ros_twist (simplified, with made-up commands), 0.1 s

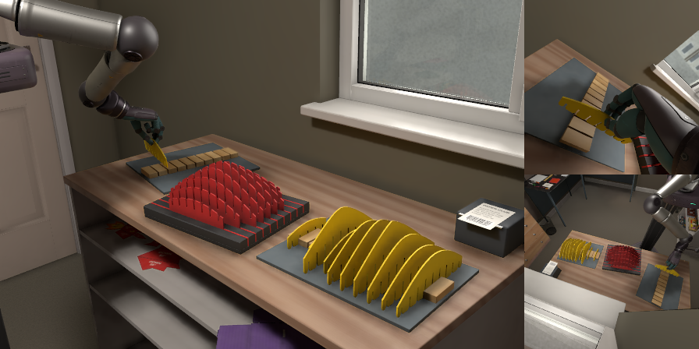R 515 103 122, 24 -4 -97, 95 -19 24, 0, tips 15 41 124, 24 54 125, 5 54 125, -9 40 58, -21 40 53. Base. Camera -291 -1329 632, 61 70 -37, 75 -67 -4

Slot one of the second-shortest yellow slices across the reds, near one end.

twist: {linear: {x: -0.005, y: -0.214, z: 0.109}, angular: {x: 0.02, y: 0.06, z: -0.54}}
gripper: {position: 0.000}
thumb: {thumb_x: 0.000, thumb_y: 0.000, thumb_z: 0.000}
index: {index_x: 0.000, index_y: 0.000, index_z: 0.000}
middle: {middle_x: 0.000, middle_y: 0.000, middle_z: 0.000}
ring: {ring_x: 0.000, ring_y: 0.000, ring_z: 0.000}
little: {little_x: -0.003, little_y: 0.008, little_z: -0.010}
cmd_vel: {linear: {x: 0.000, y: 0.000}, angular: {z: 0.00}}
